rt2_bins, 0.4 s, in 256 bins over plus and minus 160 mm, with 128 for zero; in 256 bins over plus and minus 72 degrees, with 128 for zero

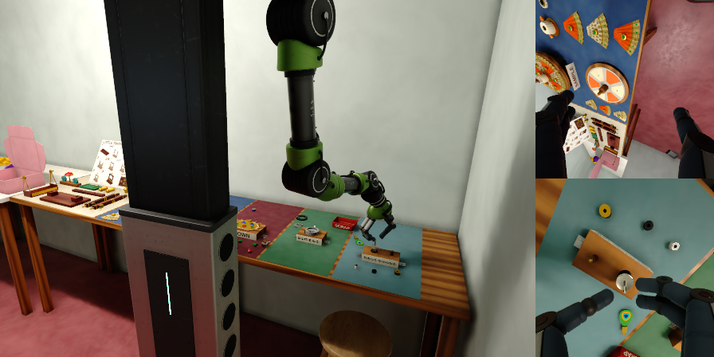R 468 -420 885, 0 0 -100, -60 80 0, 25, tips 0 -21 129, 12 21 130, -12 20 130. L 282 427 1048, 33 34 -88, -94 6 -33, 126, tips 0 75 145, 12 -74 147, -12 -74 147. Base. Camera -689 -454 1441, 89 36 -29, 38 -93 0

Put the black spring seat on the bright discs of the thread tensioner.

0 67 123 115 128 128 128 213 128 128 128 128 127 128 128 127 128 128 128 128 128 128 128 0 128 128 128 128 128 128 128 128 128 128 128 128
